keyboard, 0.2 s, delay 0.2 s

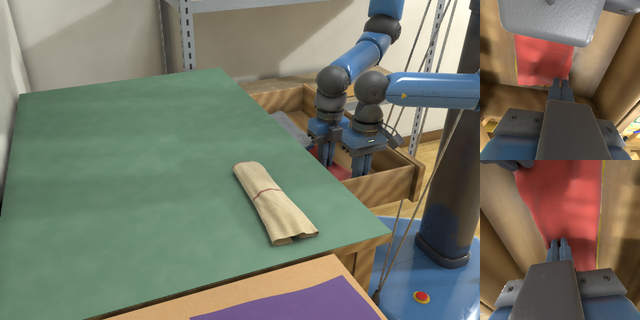R 217 602 1022, 0 100 0, -94 0 -34, 6. L 279 578 909, 0 100 0, 94 0 35, 6. Base. Camera 1312, -1 50 86, 100 2 0

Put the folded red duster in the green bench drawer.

R> f1 z2 L> f12 s1 z2
